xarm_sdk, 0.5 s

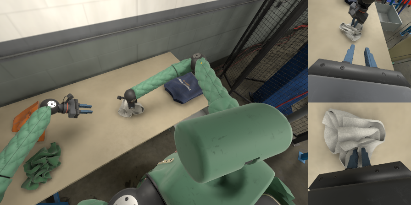R 693 -71 861, 25 -11 -96, 87 -40 28, 13. L 698 218 1025, -17 -81 -57, -98 21 -2, 30. Base. Camera 113 201 1828, 43 -38 -82, -56 -83 9
right.set_servo_cartesian([692.8, -71.2, 861.5, 164.0, -0.2, 65.5])
right.set_gripper_position(97)
left.set_servo_cartesian([697.8, 217.6, 1024.5, -178.2, -55.3, -103.8])
left.set_gripper_position(233)
base.move(0.0, 0.0, 0.0)

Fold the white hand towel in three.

right.set_servo_cartesian([686.2, -68.0, 956.7, 162.3, 0.2, 67.9])
right.set_gripper_position(48)
left.set_servo_cartesian([697.6, 217.5, 1024.7, -178.2, -55.3, -103.8])
